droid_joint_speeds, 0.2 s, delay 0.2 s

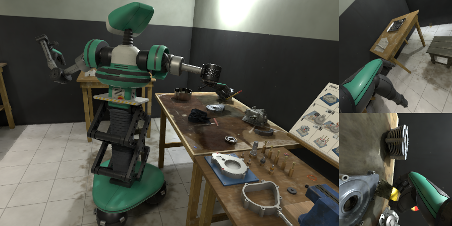R joints -30 85 20 107 19 -73 40, 430 -619 86, -26 -69 -67, 94 -35 1, 37, tips 13 20 124, 22 71 125, 5 72 126, -13 66 121, -28 67 109. L joints -9 52 81 90 69 -108 -40, 242 677 227, 0 0 -100, -100 0 0, 96, tips 15 12 123, 21 -106 124, 4 -106 125, -13 -107 122, -28 -104 102. Torso joints 200. Base. Camera -1135 -584 581, 89 22 -39, 27 -96 6

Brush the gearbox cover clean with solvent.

[-0.56, 0.37, 0.02, -0.26, 0.00, 0.27, 0.54, 0.77, 0.000, 0.000, 0.000, 0.000, 0.000, 0.000, 0.000, 0.000, 0.000, 0.000, 0.000, 0.000, 0.000, 0.000, 0.000, 0.00, -0.01, 0.00, 0.02, 0.00, 0.00, 0.00, 0.00, 0.000, 0.000, 0.000, 0.000, 0.000, 0.000, 0.000, 0.000, 0.000, 0.000, 0.000, 0.000, 0.000, 0.000, 0.000, 0.005, 0.000, 0.000, 0.00]
